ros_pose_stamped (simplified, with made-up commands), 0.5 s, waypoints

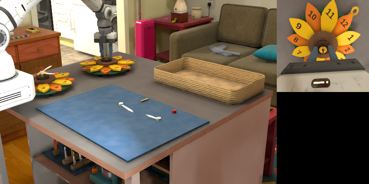R 715 94 81, 1 0 -100, 52 -86 0, 36. Base. Camera -577 -1378 625, 67 65 -36, 69 -73 -2
pose: {position: {x: 0.7149, y: 0.0943, z: 0.0807}, orientation: {x: 0.963, y: 0.269, z: 0.003, w: 0.001}}
gripper: {position: 0.0360}
base: {forward: 0.0000, left: 0.0000, turn_left: 0.000}

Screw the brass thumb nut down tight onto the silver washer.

pose: {position: {x: 0.7136, y: 0.0949, z: 0.0811}, orientation: {x: 0.675, y: 0.738, z: 0.002, w: 0.004}}
